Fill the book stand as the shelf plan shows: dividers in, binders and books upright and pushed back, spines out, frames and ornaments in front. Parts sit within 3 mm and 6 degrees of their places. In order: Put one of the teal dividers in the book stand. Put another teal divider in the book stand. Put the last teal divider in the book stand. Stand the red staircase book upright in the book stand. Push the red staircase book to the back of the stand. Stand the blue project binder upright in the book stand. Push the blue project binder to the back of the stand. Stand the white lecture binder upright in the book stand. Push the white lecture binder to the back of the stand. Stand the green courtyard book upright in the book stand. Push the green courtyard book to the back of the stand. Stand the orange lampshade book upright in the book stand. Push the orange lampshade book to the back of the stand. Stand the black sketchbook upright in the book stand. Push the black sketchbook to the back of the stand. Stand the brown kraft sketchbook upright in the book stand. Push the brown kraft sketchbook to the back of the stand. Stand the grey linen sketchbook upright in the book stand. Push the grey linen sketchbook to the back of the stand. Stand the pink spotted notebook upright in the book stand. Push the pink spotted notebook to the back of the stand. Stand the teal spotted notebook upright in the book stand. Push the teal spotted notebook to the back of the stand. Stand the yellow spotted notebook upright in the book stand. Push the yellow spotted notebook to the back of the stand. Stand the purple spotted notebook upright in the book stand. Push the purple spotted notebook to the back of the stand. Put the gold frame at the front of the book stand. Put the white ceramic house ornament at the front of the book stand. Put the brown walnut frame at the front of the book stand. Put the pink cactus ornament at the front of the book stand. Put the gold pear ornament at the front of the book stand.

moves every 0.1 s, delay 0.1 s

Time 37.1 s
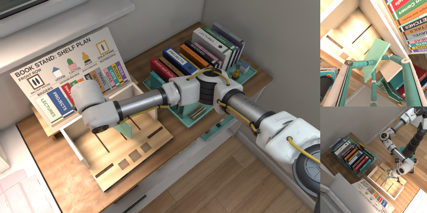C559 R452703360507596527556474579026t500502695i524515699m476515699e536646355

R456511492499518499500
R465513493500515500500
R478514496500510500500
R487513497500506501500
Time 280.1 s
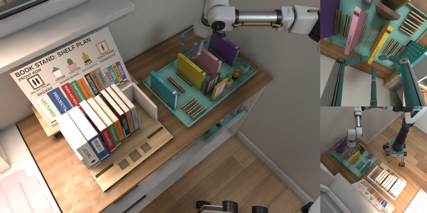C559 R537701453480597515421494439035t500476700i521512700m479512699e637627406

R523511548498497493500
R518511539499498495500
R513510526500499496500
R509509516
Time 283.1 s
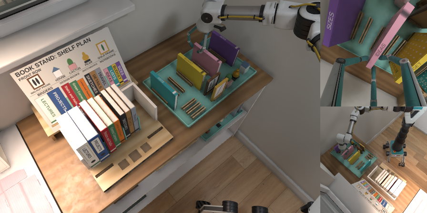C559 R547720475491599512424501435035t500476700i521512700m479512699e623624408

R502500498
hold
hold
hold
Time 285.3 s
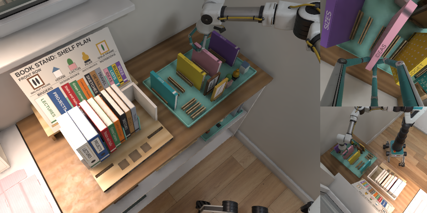C559 R547720476491599512424501435010t500482698i504507696m495507696e623625408

Rt500537484i482471486m518472486
hold
Ri484471486m517472486
R501497498
R501491498i485470487m515472487
R501483497
R502471497501501501500i486470487m514471487
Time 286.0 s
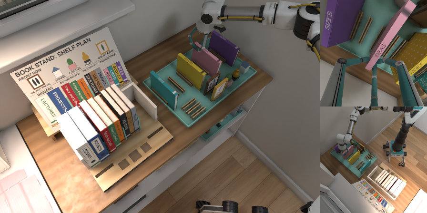C559 R547718475490599512424501435009t500481698i504506696m495506696e624624408

R502463497502501501500
R502456497502500502500t500538483i487470487m513471488
R502454497503500502500
R502454496507500505500
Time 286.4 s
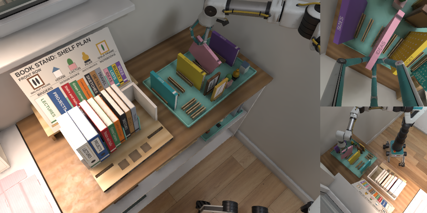C559 R547705475488598515424500435009t500480698i504505697m495505696e630624407

R504458495512500509500
R505462494515500512500e543514490
R505464493516500514500
R500459488513499511500
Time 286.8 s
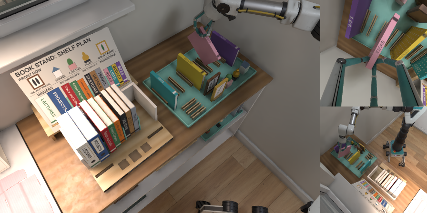C559 R548693475478593528424501436009t500480698i504504697m496504696e640626405

R495451483509499508500
R486446473505499505500t500540483m511472489
R480447464503500503500
R474452457502500502500
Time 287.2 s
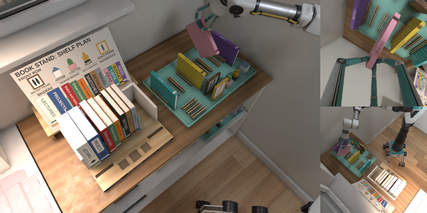C559 R545677470469587537424501435009t500480698i504504697m496504696e649630402

R471458452502500501500
R468465449502500502500
R465470447503500502500
R463476446503500503500
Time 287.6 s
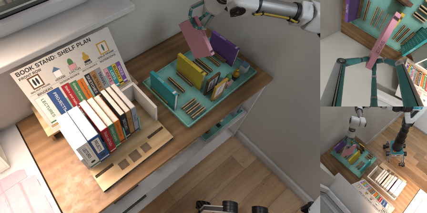C559 R534664454467585540424501435009t500480698i504504696m495504696e645627404

R460482445504500503500
R459489445504501504500
R458494445505501504500
R458498445505501505500
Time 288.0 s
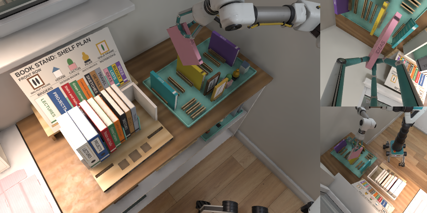C559 R518658434463581545423501436009t500480698i504504696m496504696e633623407

R459501444506501506500
R461502442507501507500
R462503441508500507500t500541482i488472488m511473489
R464503439508500507500
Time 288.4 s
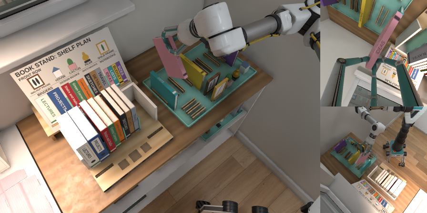C559 R505659417459575551422501437009t500480698i504504696m496504696e622621408

R466502438509500508500
R469501436510500509500
R472500435511499509500
R475500435511499509500
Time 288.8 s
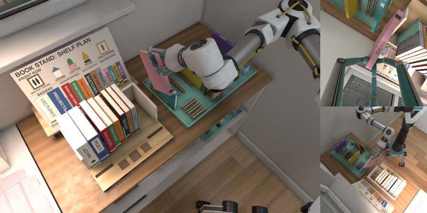C559 R491659394451563560422500437009t500480698i504504697m496504696e598621405

R478500437511499509500
R482503444510499509500
R487504453509499508500
R492507467
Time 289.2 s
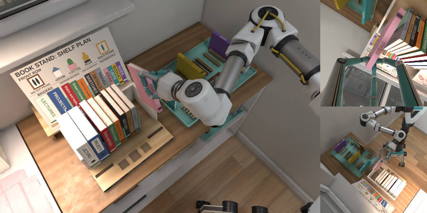C559 R484660377446552566423500436009t500480698i504504696m495504696e582623400

R495507478504500504500e479475490
R498507487
R500504493502500501500
R501503496
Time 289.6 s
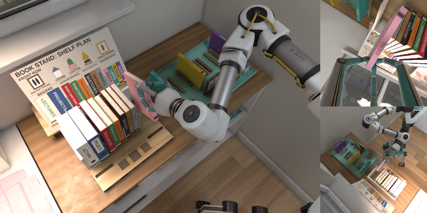C559 R482662370443546568423500436009t500480698i504504696m495504696e572619396

hold
hold
Rt500538485i468480480m530481481
hold
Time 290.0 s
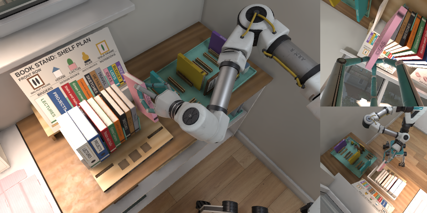C559 R482663369443546568423500436009t500480698i504505696m496505696e571619395

hold
hold
Rm530478481
hold
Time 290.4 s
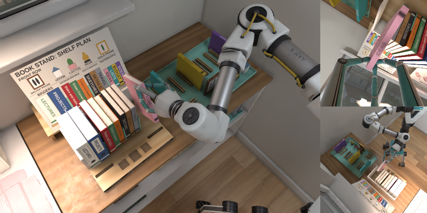C559 R482663369443546568423500436009t500482698i503507696m496507696e571618395

hold
hold
hold
hold
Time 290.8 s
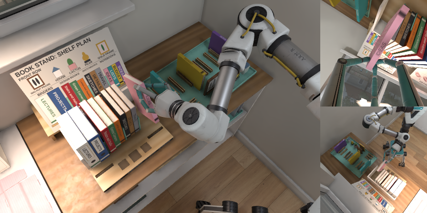C559 R482663369443546568423500436009t500482698i503507696m496507696e571618395

hold
hold
R502504500500500501500
R502511502
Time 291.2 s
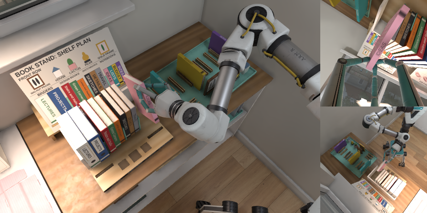C559 R482663369443546568423500436009t500482698i503507696m496507696e571618395

R502523503
R501532501
R499540498
R498545495e492518495
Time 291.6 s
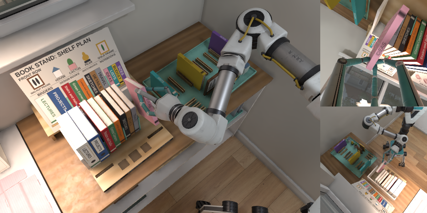C559 R482672371443546568423500436009t500482698i503507696m496507696e572622396

R496546494
R496545494
R497538494
R499531496
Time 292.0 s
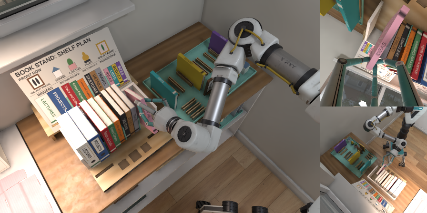C559 R480689369443546568423500436009t500482698i503507696m496507696e568629393

R501522497
R502516497
R505509493499500499500e499502499
R510505487497500498500e499500499
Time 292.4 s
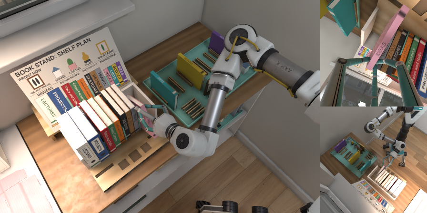C559 R480697368443546568423500436009t500482698i503507696m496507696e566634391

R517504478495500496500e499500499
R523507472493500495500e498502498
R526510468492500494500e497507496
R526513468492500493500e497507497
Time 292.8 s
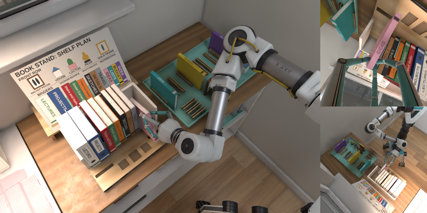C559 R486700361445552565423499436009t500482698i503507696m496507696e565634391

R523512473493500494500
R517509480495500495500
R510505487497500497500i469477479
R505501493
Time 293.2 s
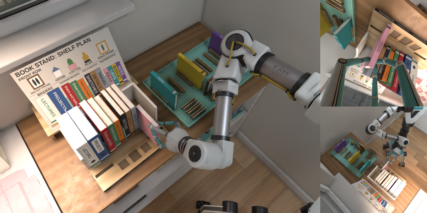C559 R493705353449560561423499436009t500483698i504507697m497507696e563637389

hold
hold
hold
R501499499t500486501i516504503m483505504
Rt500486500i517505503m482505504
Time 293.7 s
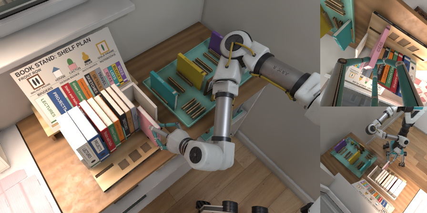C559 R494705352449561561423499436010t500482698i504507697m497507696e563637389

Rt500487500i517505503m482505504
Rt500485500i516507501m484507501
Rt500487500i514508500m486508500
Rt500492501i514508500m487508500
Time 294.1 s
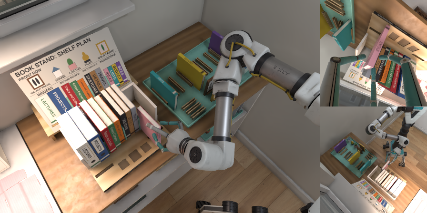C559 R494705352449561561423499436052t500462698i526514700m474515700e563637389

Rm492505500
hold
Ri501501500
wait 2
R504501494
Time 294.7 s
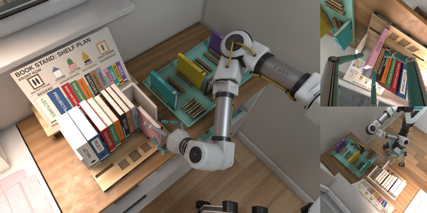C559 R494705352449561561423499436072t500457699i536521700m463521700e563637389

R509505489
R516511480
R521516474499501500500
R521521475497504503500
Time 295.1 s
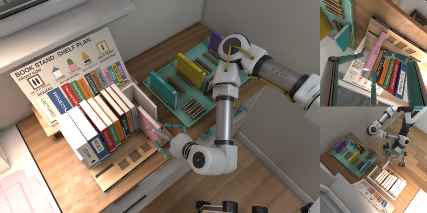C559 R497708348450562561423499436072t500457699i536521700m463521700e562639387

R519526479495507506500e495524490
R514529487492510510500e500524492
R510529493491512512500
R507529496489513513500
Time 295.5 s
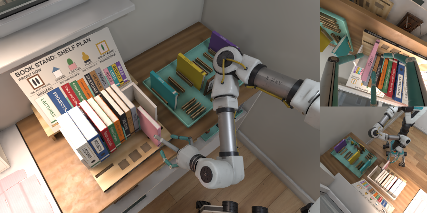C559 R503717342450562561418489444072t500457699i536521700m463521700e559648383

R506529497489513513500
R505527498489513513500
R504525499490512512500
R502519501492509509500
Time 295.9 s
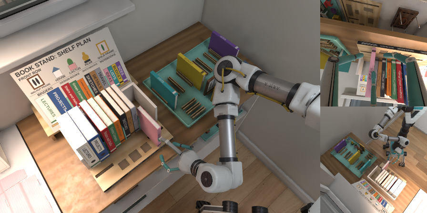C559 R505727341450562561414470460072t500457699i536521700m463521700e562657381

R499514504495506506500
R492507510497503504500e506496507
R486503517
R480500522
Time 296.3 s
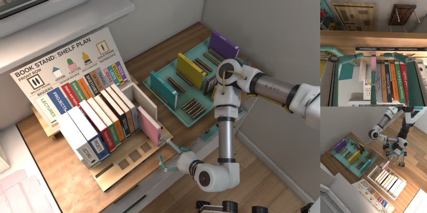C559 R503732344450562560414461469071t500457699i536521700m465520699e565659382

R477499525
R476498527
R476498527m497502500
R476498528m496502500e507485510
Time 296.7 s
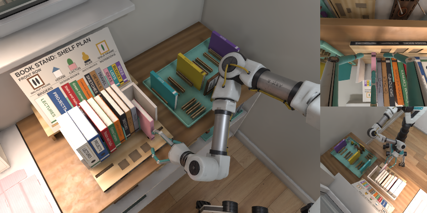C559 R496732352450562560414461469070t500457699i536521700m465520699e566656385

R477499527m496502501
R480499523m496502501
R485499518m496503501
R492498511
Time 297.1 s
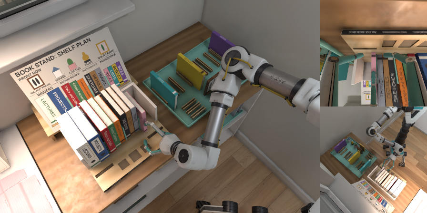C559 R488732361450562560414461469072t500457699i536521700m463521699e568652388

hold
hold
R500499499
Rm498501500
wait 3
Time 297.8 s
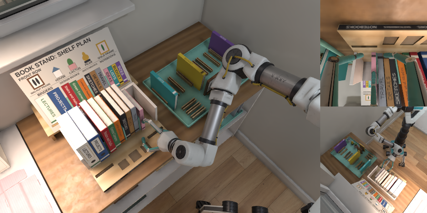C559 R486732363450562560414461468073t500457699i536521700m463521699e569651389

R500499499
hold
hold
hold
Rm499501500
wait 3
R496499504m500501501
R492499509
R490499513
R490499513
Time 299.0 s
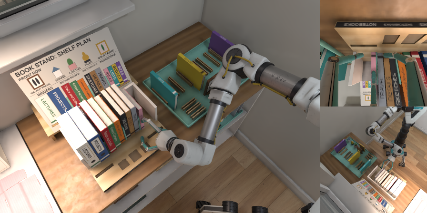C559 R484732365450562560414461468071t500457699i536521700m465521700e569651389

R492499511m497502500
R494499508
Rm496502500
hold
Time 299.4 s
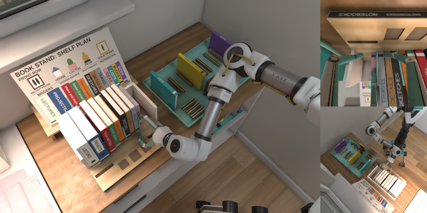C559 R482733368450562560414461468071t500457699i536521700m464521699e570650389

R500498500
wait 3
Rm496502501
hold
hold
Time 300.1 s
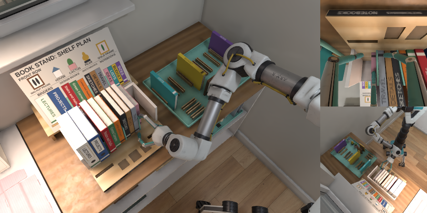C559 R481733369450562560414461468073t500457699i536521700m463522700e570650390

hold
R505498494t500505500i495497500m504497500
R510495490t500511500i490494500m510494500e500498501
R517483488499499498500t500512500i489494500m511494499e506491507
R522467493498497497500t500512500i489494500m511494500e517481516
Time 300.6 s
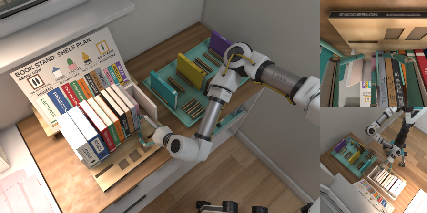C559 R483732368450562560414461469061t500463699i531518700m467519700e570650390

R527455508495494494500t500504500i495497499m506497499e537468528
R529449524493491491500t500514496i481489494m519489494
R528450537492489488500t500503500i499499500m503498500
R526453545491488487500t500509499i490494498m510494498
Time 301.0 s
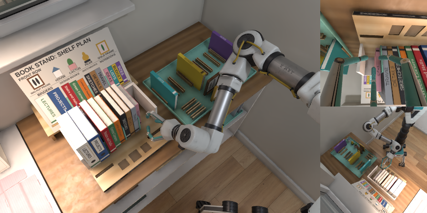C559 R491720369450568554413464465031t500477698i517510698m482511698e580641398

R522457551490487485500t500495502i508505503m493504503
R518461555490487484500
R511467557490487484500
R504474558491487483500
